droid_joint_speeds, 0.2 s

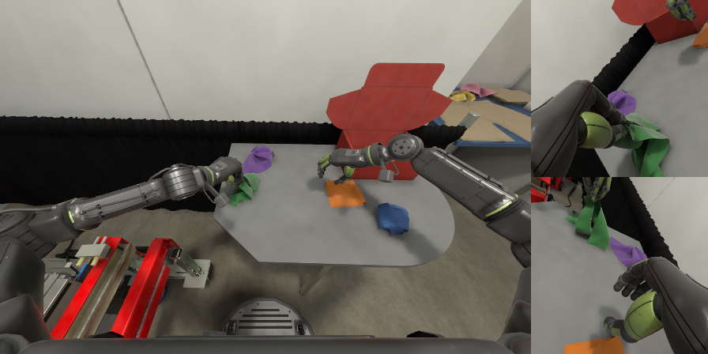R joints 56 60 -57 98 100 -54 -36, 504 -220 908, 9 16 -98, 49 86 18, 40, tips 15 20 124, 22 74 125, 4 74 125, -13 75 122, -28 76 109. L joints 59 51 -75 120 28 -44 48, 498 87 904, 32 -21 -92, -76 53 -38, 0, tips 12 -44 124, 20 -50 125, 4 -50 126, -13 -47 121, -27 -49 110. Torso joints 393. Base. Head 0 48. Camera 101 -1 1360, 67 0 -74, 0 -100 0

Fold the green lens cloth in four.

[0.00, 0.00, 0.00, 0.00, 0.00, 0.00, 0.00, 0.59, 0.000, 0.000, 0.000, 0.000, 0.000, 0.000, 0.000, 0.000, 0.000, 0.000, 0.000, 0.000, 0.000, 0.000, 0.000, 0.38, -0.24, 0.12, 0.12, 0.46, -1.00, 0.25, 1.00, 0.000, 0.000, 0.000, 0.000, 0.000, 0.000, 0.000, 0.000, 0.000, 0.000, 0.000, 0.000, 0.000, 0.000, 0.000, 0.000, 0.000, 0.000, 0.00, 0.00, 0.00]
